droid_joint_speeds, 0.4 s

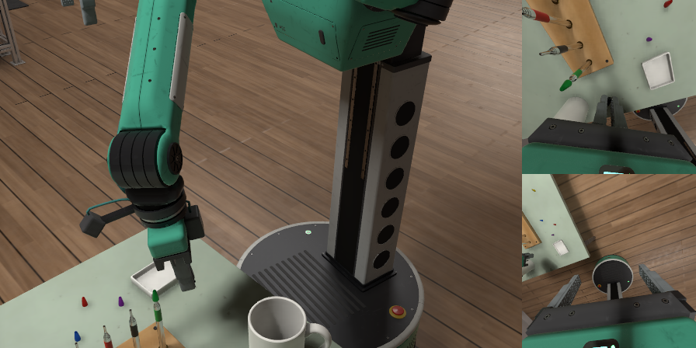R joints 108 23 -88 91 -73 98 -111, 578 -54 386, 0 0 -100, 0 -100 0, 110. L joints 109 -22 137 90 55 54 112, 602 351 101, -14 9 -99, -40 -92 -3, 8. Torso joints 657. Camera 828 891 675, -45 -69 -56, -84 55 0

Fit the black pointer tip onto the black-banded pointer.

[0.00, 0.13, 0.00, 0.08, -0.01, 0.01, -0.05, 0.00, -0.17, -0.03, -0.05, -0.71, -1.15, 0.70, 0.35, 1.00, 0.002]
